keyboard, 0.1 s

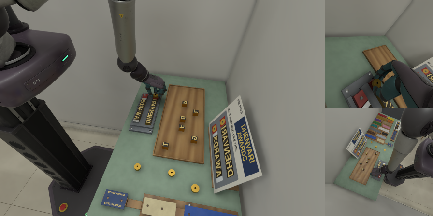R -27 559 612, -1 100 1, 96 0 28, 18, tips 14 29 124, 24 61 125, 7 63 125, -9 40 60, -21 40 54. Base. Camera 610, 1 73 68, 100 -1 0

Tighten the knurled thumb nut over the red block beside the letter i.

> e10 x15
